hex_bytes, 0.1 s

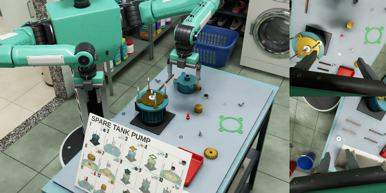R -243 864 1099, 0 100 0, 100 0 -1, 42. L 131 864 1229, 0 100 1, 91 1 -41, 110. Base. Camera 1123, -2 61 79, 100 4 0

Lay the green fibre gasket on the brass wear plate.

8008008008008008009F284391A87F8157F67C4000800800800
